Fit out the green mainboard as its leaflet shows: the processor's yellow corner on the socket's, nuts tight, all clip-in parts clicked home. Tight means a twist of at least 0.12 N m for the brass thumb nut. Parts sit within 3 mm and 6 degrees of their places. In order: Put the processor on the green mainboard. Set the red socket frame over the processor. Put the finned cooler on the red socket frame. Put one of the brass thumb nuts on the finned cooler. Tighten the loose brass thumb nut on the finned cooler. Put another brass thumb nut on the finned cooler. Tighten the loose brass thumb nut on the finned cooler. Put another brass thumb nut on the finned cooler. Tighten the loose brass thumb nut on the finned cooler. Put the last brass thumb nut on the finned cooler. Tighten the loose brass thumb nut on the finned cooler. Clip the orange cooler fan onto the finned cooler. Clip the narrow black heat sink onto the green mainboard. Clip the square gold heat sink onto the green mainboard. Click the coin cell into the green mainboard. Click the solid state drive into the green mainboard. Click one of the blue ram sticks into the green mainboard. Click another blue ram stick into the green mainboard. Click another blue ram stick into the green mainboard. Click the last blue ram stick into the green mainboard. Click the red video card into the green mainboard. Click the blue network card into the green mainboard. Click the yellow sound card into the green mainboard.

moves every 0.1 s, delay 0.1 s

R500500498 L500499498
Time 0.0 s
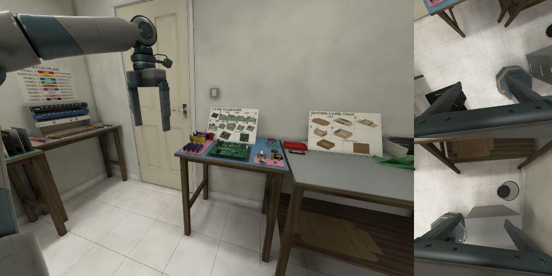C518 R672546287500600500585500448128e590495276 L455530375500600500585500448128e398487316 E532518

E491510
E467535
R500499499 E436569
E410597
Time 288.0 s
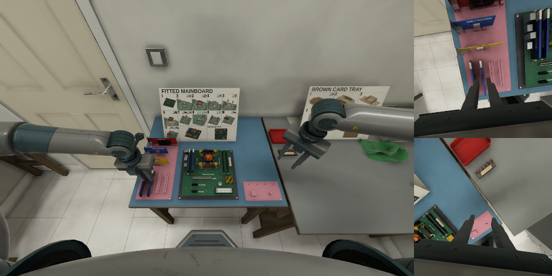C552 R584641329500600500571500429050e656557287 L434665321500600500600500501022e357567301 E500552

hold
L500503499
L500510499
L500516498
L500518498
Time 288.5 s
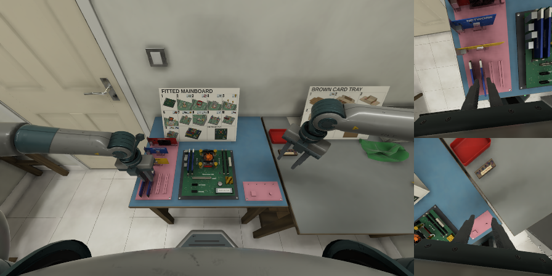C552 R584641329500600500571500429050e656557287 L434667321500600500600500501022e357568302 E500552

L500518499
L500517499
L500513499
hold
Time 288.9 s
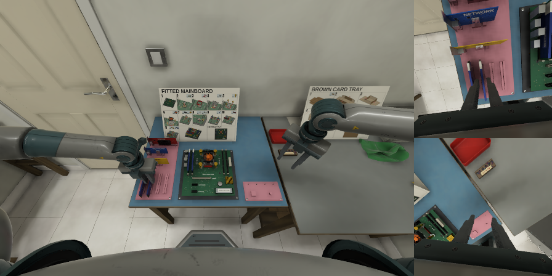C552 R584641329500600500571500429050e656557287 L435673321500600500600500501022e358572302 E500552

hold
hold
L500500499500500500478
hold
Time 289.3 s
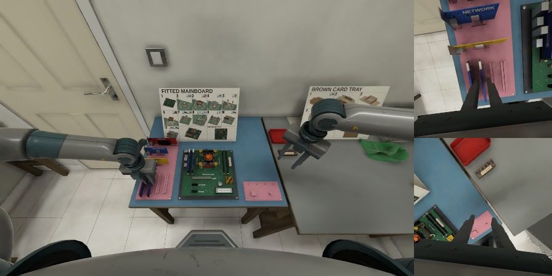C552 R584641329500600500571500429050e656557287 L435674321500600500600500501022e359573302 E500552

hold
hold
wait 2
L501489500
L506479501
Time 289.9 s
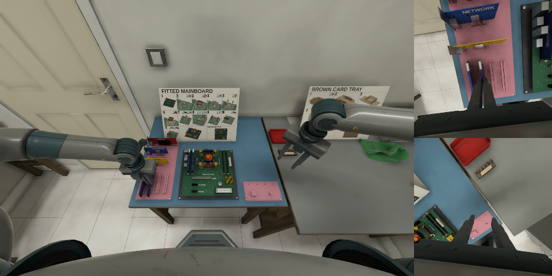C552 R584641329500600500571500429050e656557287 L435674321500600500600500501005e359573302 E500552

L521471506e513488519
L537470510e527490533
L551473514e541493545
L559476516
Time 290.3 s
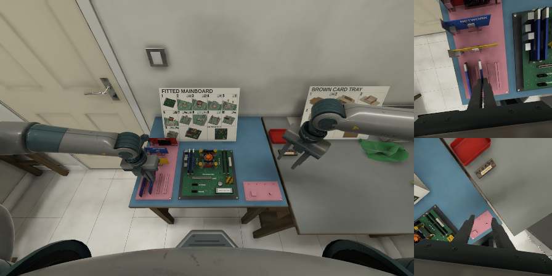C552 R584641329500600500571500429050e657557287 L442665323500600500600500501005e365569311 E500552

L563479518
L564481517
L564483517
L565484517
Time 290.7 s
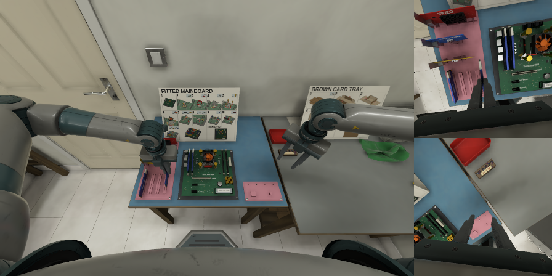C552 R584641329500600500571500429050e656557287 L459660328500600500600500501005e378569322 E500552

L565486518e564496535
L566488518e564497531
L565491518
L565493517
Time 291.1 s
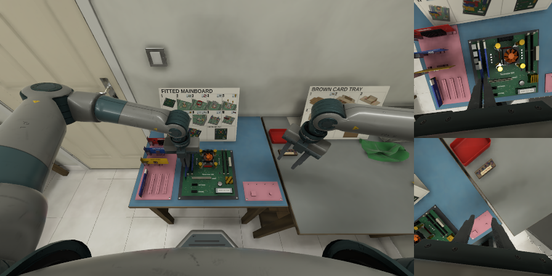C552 R584641329500600500571500429050e656557287 L483655335499600499600501501005e404568336 E500552

L565495518
L565498518
L565503518
L564508518
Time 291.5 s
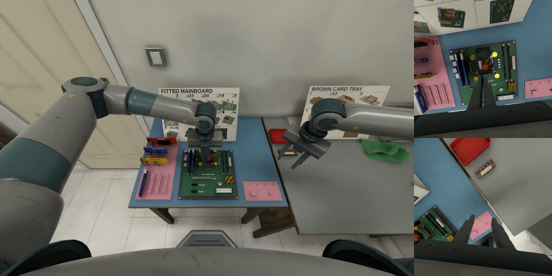C552 R584640329500600500571500429050e656557287 L502653340499600499600501501005e419569341 E500552

L558515516
L548522513
L533526509
L519525505
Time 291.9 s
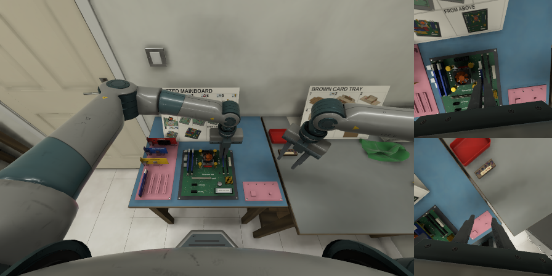C552 R584641329500600500571500429050e656557287 L522658346499600499600501501005e439573342 E500552

L507518502
hold
hold
hold
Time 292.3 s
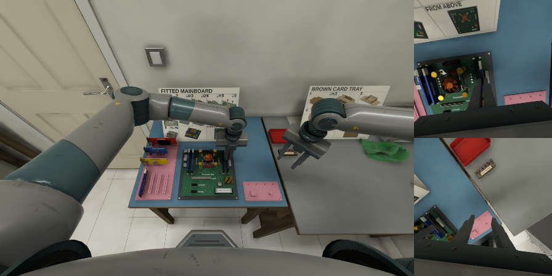C552 R584640329500600500571500429050e656557287 L527664347500600500600500501005e444577341 E500552

hold
L499503500
L499506500
L499509500
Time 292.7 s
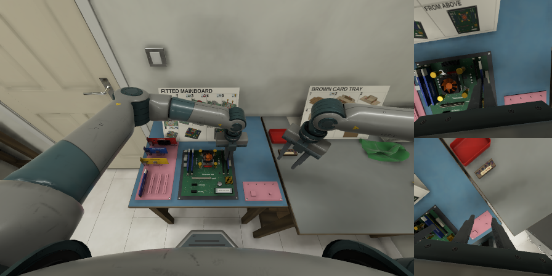C552 R584641329500600500571500429050e656557287 L527665348500600500600500501005e444577341 E500552

L499509499
L499510499
L499511499
L499512499
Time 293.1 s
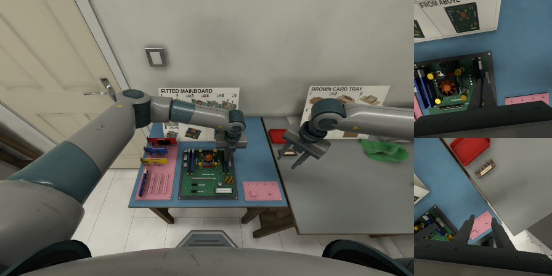C552 R584640329500600500571500429050e656557287 L527668348500600500600500501004e444579341 E500552

L499512499
L498512499
L499508499
L499505499
L499502499
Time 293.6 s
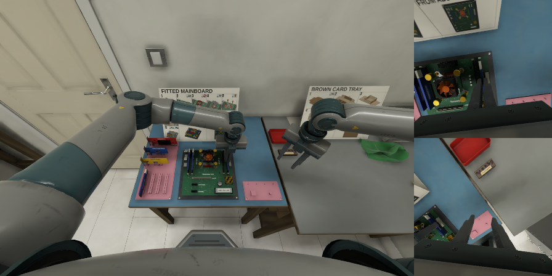C552 R584641329500600500571500429050e656557288 L527670348500600500600500501005e445580341 E500552

L499500499
L499497499
hold
hold
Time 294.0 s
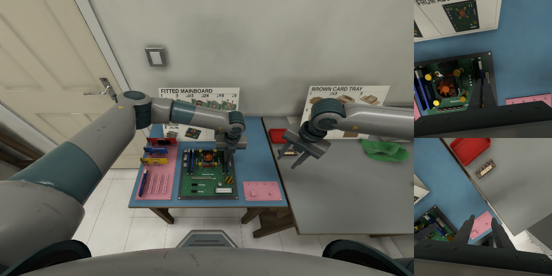C552 R584641329500600500571500429050e656557287 L527669348500600500600500501004e445580340 E500552

hold
L499497499500500500510
L499497499500500500507
hold
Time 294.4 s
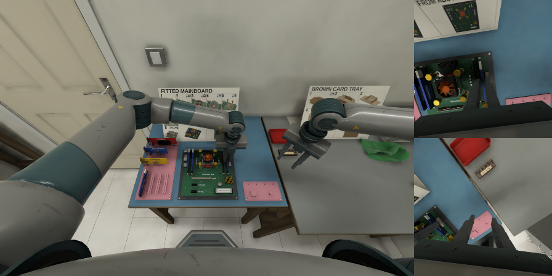C552 R584640329500600500571500429050e656557287 L527669348500600500600500501014e445580340 E500552

hold
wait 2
L499488499
L496477498
L481471495
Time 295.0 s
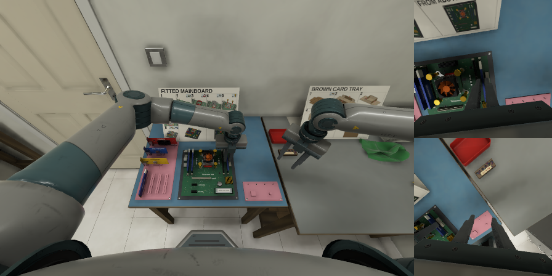C552 R584641329500600500571500429050e656557287 L527668348500600500600500501011e444578341 E500552

L463473490
L446481486
L436488483
L432494481
